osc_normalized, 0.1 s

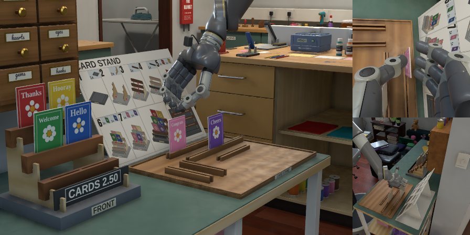R 629 -182 155, 33 50 -80, 91 -40 12, 12, tips 0 -19 176, 30 16 178, 0 16 178, -30 17 179. Base. Camera 174 1230 448, 30 -93 -22, -95 -31 0

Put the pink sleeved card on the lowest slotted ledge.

[0.004, -0.003, -0.029, 0.000, 0.000, 0.000, 0.84, 0.000, 0.000, 0.000, 0.000, 0.000, 0.000, 0.000, 0.000, 0.000, 0.000, 0.000, 0.000, 0.000, 0.000, 0.000]
